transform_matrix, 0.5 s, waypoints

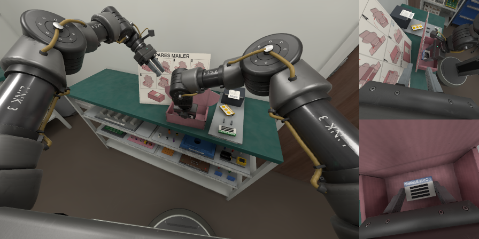R 619 19 22, 44 -8 -90, -17 -98 0, 73. L 700 165 229, -11 -66 -74, -98 18 -2, 35. Base. Head 6 46. Camera 131 9 485, 70 7 -71, 11 -99 0
right matrix: 0.882 -0.173 0.438 0.619 -0.154 -0.985 -0.079 0.019 0.445 0.003 -0.895 0.022; gripper: 0.073
left matrix: -0.144 -0.984 -0.108 0.700 -0.728 0.179 -0.662 0.165 0.670 -0.017 -0.742 0.229; gripper: 0.035
base: 0.000 0.000 0.000
head: 0.107 0.796

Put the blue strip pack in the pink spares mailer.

right matrix: 0.880 -0.181 0.440 0.620 -0.159 -0.984 -0.086 0.020 0.448 0.006 -0.894 0.021; gripper: 0.089
left matrix: -0.144 -0.984 -0.108 0.700 -0.728 0.179 -0.661 0.165 0.670 -0.017 -0.742 0.228
